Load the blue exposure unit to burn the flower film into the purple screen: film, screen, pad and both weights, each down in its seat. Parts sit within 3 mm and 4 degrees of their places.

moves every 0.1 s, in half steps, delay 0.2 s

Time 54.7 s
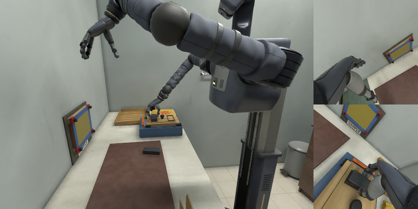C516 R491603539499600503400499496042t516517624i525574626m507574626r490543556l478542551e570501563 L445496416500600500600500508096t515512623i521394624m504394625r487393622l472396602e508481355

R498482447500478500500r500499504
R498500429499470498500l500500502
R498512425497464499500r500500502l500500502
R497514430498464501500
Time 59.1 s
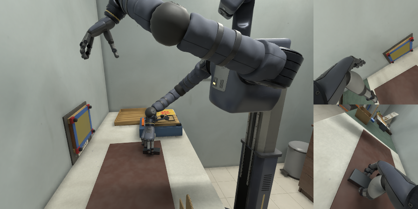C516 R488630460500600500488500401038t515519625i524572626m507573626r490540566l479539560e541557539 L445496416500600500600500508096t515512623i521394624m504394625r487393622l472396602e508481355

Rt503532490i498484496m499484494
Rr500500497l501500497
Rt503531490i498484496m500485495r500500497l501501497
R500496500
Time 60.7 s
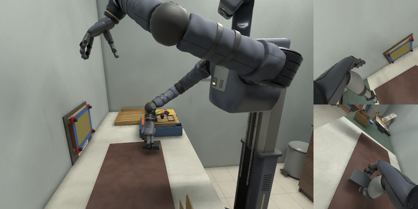C516 R488622461500600500488500401034t515521624i524570625m506571625r490542556l478541551e540554541 L445496416500600500600500508096t515512623i521394624m504394625r487393622l472396602e508481355

hold
R508488516500508500500
R515478535500514500500
R524470553502520499500
R529464564502528499500
R534462573504532498500
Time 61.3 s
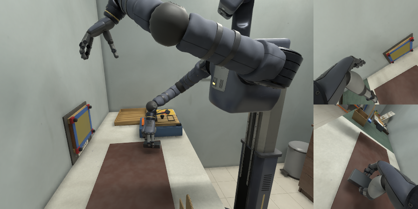C516 R490620466500600500481500402034t515521624i524570625m506571626r490542556l478541551e545549547 L445496416500600500600500508096t515512623i521394624m504394625r487393622l472396602e508481355

R534460577503534496500
R534462577503536496500
R532462573503538496500
R533462571501536497500
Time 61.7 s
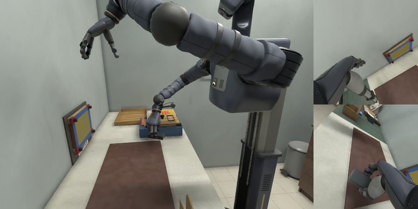C516 R496613480502600502460502408034t515521624i524570625m506571625r490542556l478541551e554537556 L445496416500600500600500508096t515512623i521394624m504394625r487393622l472396602e508481355

R531462572501536497500
R531464572503536496500
R532464569503536496500
R530462570501536497500
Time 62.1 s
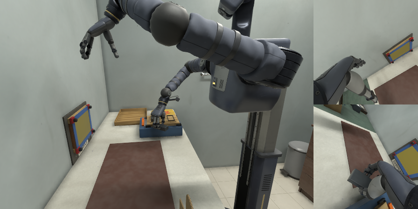C516 R504605498505600502434505425034t515521624i524570625m506571625r490542556l478541551e565510563 L445496416500600500600500508096t515512623i521394624m504394625r487393622l472396602e508481355

R530462570500538496500
R530464570502538495500
R533464571503536496500
R534462573501536497500
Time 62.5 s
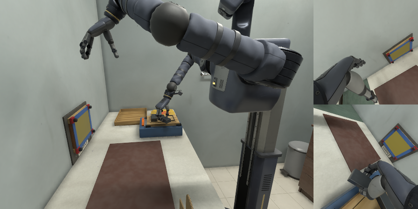C516 R511598514508600501416507446034t515521624i524570625m506571626r490542556l478541551e572490562 L445496416500600500600500508096t515512623i521394624m504394625r487393622l472396602e508481355

R534464577500538496500
R536478581500536496500
R534496577500534496500
R526524556501532497500
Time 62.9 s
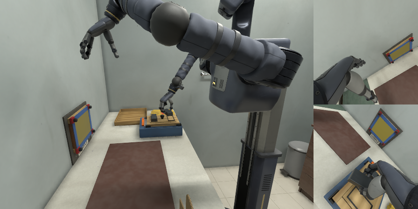C516 R518591531510599499405509472034t515521624i524570625m506571625r490542556l478541551e582478557 L445496416500600500600500508096t515512623i521394624m504394625r487393622l472396602e508481355

R514546533501526497500
R505550511499514498500
R501538502499506498500
R498518496502502499500
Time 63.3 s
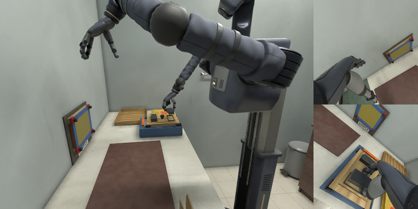C516 R522597541511599496401511491034t514521624i524570625m506571626r490542556l478541551e589485559 L445496416500600500600500508096t515512623i521394624m504394625r487393622l472396602e508481355

hold
hold
R503494496
hold
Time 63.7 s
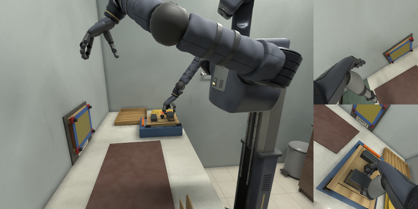C516 R522603542512599496401512494034t514521624i524570625m506571626r490542556l478541551e590492561 L445496416500600500600500508096t515512623i521394624m504394625r487393622l472396602e508481355

Rt504531490r500501499
hold
hold
hold
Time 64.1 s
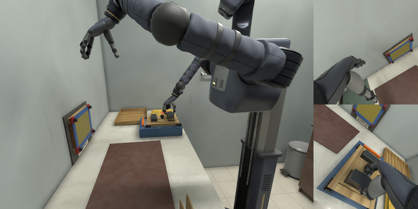C516 R522603542512599496401512494034t515521624i524570625m506571626r490543556l478541551e590492561 L445496417500600500600500508096t515512623i521394624m504394625r487393622l472396602e508481355

hold
R504494498
hold
hold
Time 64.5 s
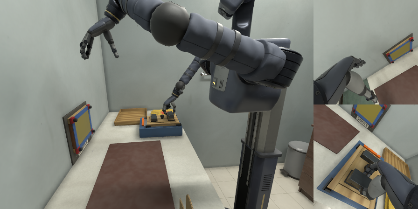C516 R522603542512599496401512494034t515521624i524570625m506571625r490543556l478541551e590492561 L445496416500600500600500508096t515512623i521394624m504394625r487393622l472396602e508481355

hold
R501500497
R499506498500498500500
R499508498
R499506498
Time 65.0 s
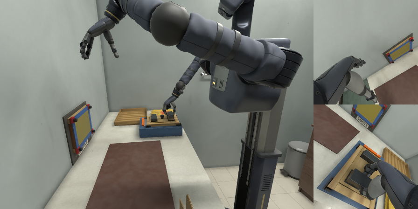C516 R523603542512599496401512494034t515521624i524570625m506571625r490543556l478541551e590492561 L445496416500600500600500508096t515512623i521394624m504394625r487393622l472396602e508481355

R499504498500500504500
R502500499502500508500
R504498500504500509500
R505500497506500513500
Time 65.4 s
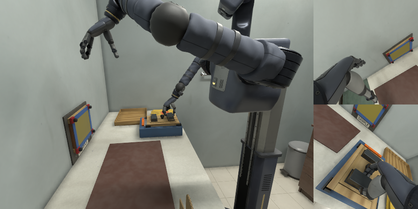C516 R522606542510599496401510493034t515521624i524570625m506571625r490543556l478541551e592496561 L445496416500600500600500508096t515512623i521394624m504394625r487393622l472396602e508481355

R505502497506500513500
R504500496504500512500
R504498496
hold
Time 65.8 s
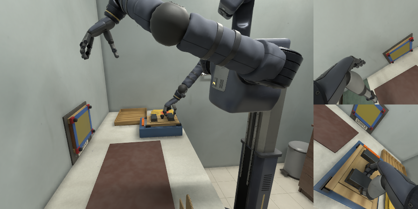C516 R522607542503600500400503493034t515521624i524570625m506570625r490543556l478541551e599501560 L445496416500600500600500508096t515512623i521394624m504394625r487393622l472396602e508481355

hold
R499496498
hold
R502496499501500502500
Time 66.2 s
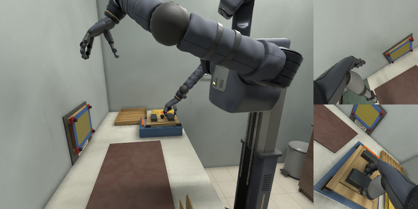C516 R523607542500600500400500494034t515521624i524570625m506570625r490543556l478541551e602503559 L445496416500600500600500508096t515512623i521394624m504394625r487393622l472396602e508481355

hold
hold
hold
R501500497t502516496i498491498m500492497
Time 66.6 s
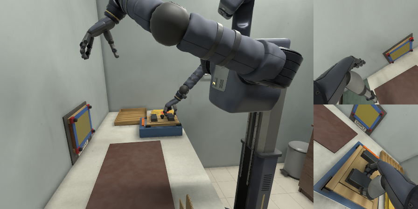C516 R523607542499600500400499493034t515521624i524570625m506570625r490543556l478541551e602504559 L445496416500600500600500508096t515512623i521394624m504394625r487393622l472396602e508481355

R501498497t499500500i500499500m500499500
R502492499t500499500i500502500m500502500
R500486500t500498500i501503500m500503500
R502476499t500497500i500504500m500504500
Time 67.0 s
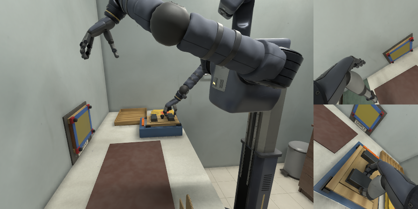C516 R523607542499600501400499493038t515519624i524572626m506572626r490543556l478541551e602503559 L445496416500600500600500508096t515512623i521394624m504394625r487393622l472396602e508481355

R501466497t500493500i500507500m500507500r500499502l500499501
R500460500t500486500i500514500m500514500r500496503l501497503
R500456500t500484500i500516500m500517500r500499505l500498505
R500450500t500489500r500499504
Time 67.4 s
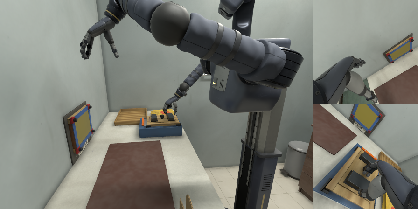C516 R523600542499600501400499494053t515512625i524580626m506580626r490541557l478540552e603497558 L445496416500600500600500508096t515512623i521394624m504394625r487393622l472396602e508481355

R500444500r499501505l500500502
R500436500l501500502
R502432499r500501503
R502436499499500498500r500500502l501500502
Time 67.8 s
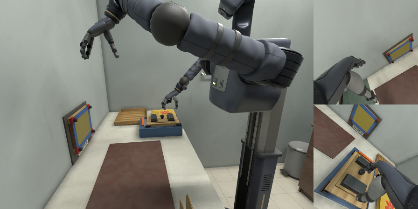C516 R523590542499600501400499494076t515501625i524591626m506593626r490541563l478539556e603488556 L445496416500600500600500508096t515512623i521394624m504394625r487393622l472396602e508481355

R500446500l500500502
R497458499r500499501
R498468501r500499501l500500502
R500482500
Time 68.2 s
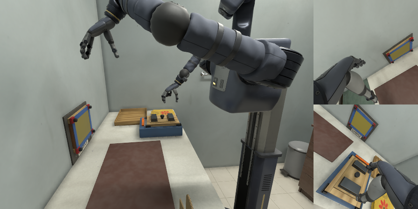C516 R523576541500600500400500493076t515501625i524592626m506593626r490541565l479539559e598468549 L445496416500600500600500508096t515512623i521394624m504394625r487393622l472396602e508481355

hold
hold
hold
hold
hold
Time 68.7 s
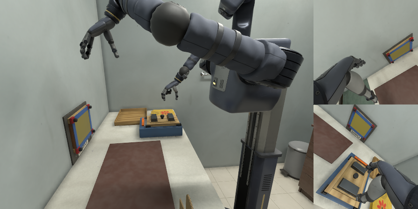C516 R523574541500600500400500493076t515501625i524592626m506593626r490540566l479539560e597465547 L445496416500600500600500508096t515512623i521394624m504394625r487393622l472396602e508481355

hold
R501500502
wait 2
R500500500
hold
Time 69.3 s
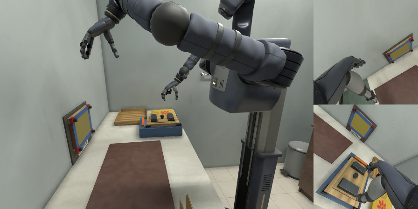C516 R523574542500600500400500494076t515501625i524592626m506593626r490540566l479539560e597464547 L445496416500600500600500508096t515512623i521394624m504394625r487393622l472396602e508481355

hold
R500500500
hold
hold
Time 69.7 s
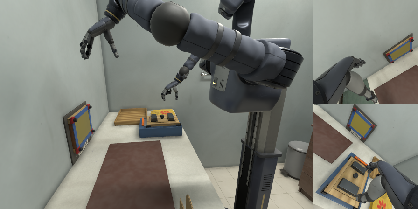C516 R523574542500600500400500494076t515501625i524592626m506593626r490540566l479539560e597465547 L445496416500600500600500508096t515512623i521394624m504394625r487393622l472396602e508481355

hold
hold
hold
hold
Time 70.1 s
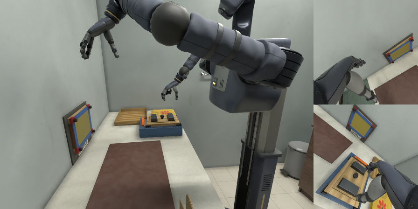C516 R523574542500600500400500494076t515501625i524592626m506593626r490540566l479539560e597465547 L445496416500600500600500508096t515512623i521394624m504394625r487393622l472396602e508481355

done
